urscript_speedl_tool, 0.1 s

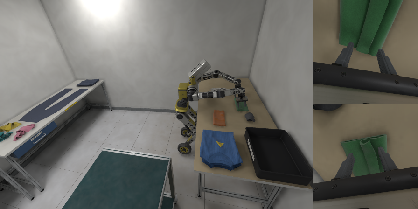R 861 1056 1424, 17 98 -5, -95 17 26, 56. L 914 1056 1631, 17 98 -5, -95 18 26, 56. Base. Camera 1913, -7 54 84, 99 13 0

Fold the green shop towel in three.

speedl(in_tool([-0.003, 0.011, -0.006, 0.00, 0.00, 0.00]), a=5) # right
rq_move(125) # right
speedl(in_tool([0.005, 0.006, -0.006, -0.07, 0.01, 0.00]), a=5) # left
rq_move(126) # left
set_base([0.000, 0.000, 0.00])
